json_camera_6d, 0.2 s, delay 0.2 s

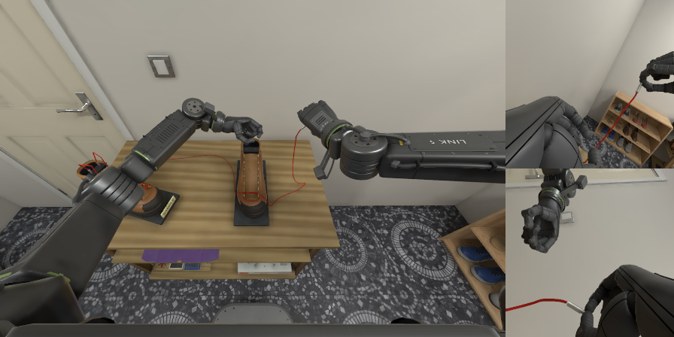R 149 -126 501, 18 -22 96, -69 -73 -4, 0, tips 15 32 90, 16 43 92, 6 37 54, -9 36 48, -18 35 44. L 14 -85 569, 65 75 -7, -69 55 -47, 6, tips 15 -26 91, 15 -53 92, 6 -36 62, -8 -34 55, -17 -33 50. Base. Head 0 50. Camera 715, 0 -64 -77
{"right": {"position": [0.149, -0.126, 0.501], "rotation": [-0.704, 0.651, 0.285, -0.687, -0.726, -0.039], "gripper": 0.000, "thumb": [0.015, 0.032, 0.090], "index": [0.016, 0.043, 0.092], "middle": [0.006, 0.037, 0.054], "ring": [-0.009, 0.036, 0.048], "little": [-0.018, 0.035, 0.044]}, "left": {"position": [0.014, -0.085, 0.569], "rotation": [0.310, -0.355, -0.882, -0.691, 0.553, -0.465], "gripper": 0.006, "thumb": [0.015, -0.026, 0.091], "index": [0.015, -0.053, 0.092], "middle": [0.006, -0.036, 0.062], "ring": [-0.008, -0.034, 0.055], "little": [-0.017, -0.033, 0.050]}, "base": [0.000, 0.000, 0.000], "head": [0.001, 0.874]}

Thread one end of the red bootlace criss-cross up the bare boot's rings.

{"right": {"position": [0.101, -0.081, 0.535], "rotation": [-0.687, 0.663, 0.297, -0.708, -0.703, -0.066], "gripper": 0.000, "thumb": [0.016, 0.035, 0.088], "index": [0.016, 0.040, 0.089], "middle": [0.006, 0.037, 0.054], "ring": [-0.009, 0.036, 0.048], "little": [-0.018, 0.035, 0.044]}, "left": {"position": [0.063, -0.056, 0.573], "rotation": [0.310, -0.355, -0.882, -0.691, 0.553, -0.466], "gripper": 0.007, "thumb": [0.015, -0.026, 0.091], "index": [0.015, -0.052, 0.092], "middle": [0.006, -0.037, 0.062], "ring": [-0.008, -0.034, 0.055], "little": [-0.017, -0.033, 0.051]}, "base": [0.000, 0.000, 0.000], "head": [-0.001, 0.873]}
